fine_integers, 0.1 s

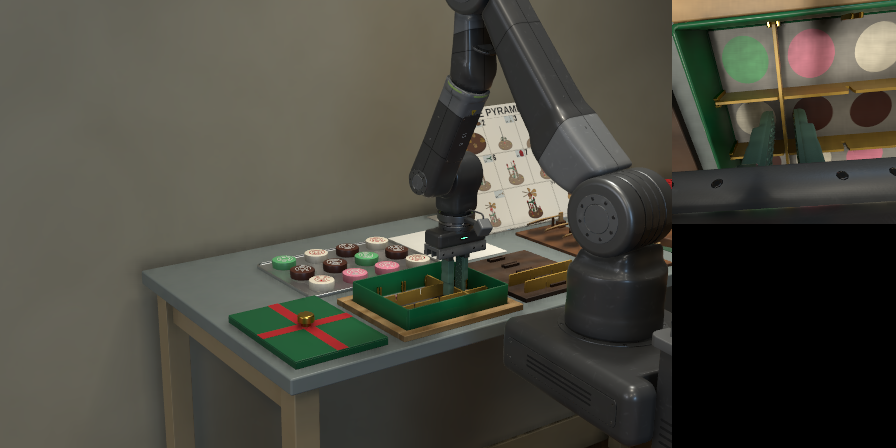R 465 29 25, 0 0 -100, -12 99 0, 18. Base. Camera -1036 982 685, 87 -41 -29, -43 -90 -1
46548,2940,2485,1939,-31310,37,1772,0,0,0

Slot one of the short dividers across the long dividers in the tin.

46541,2941,2423,1933,-31313,36,1963,-22,-8,0
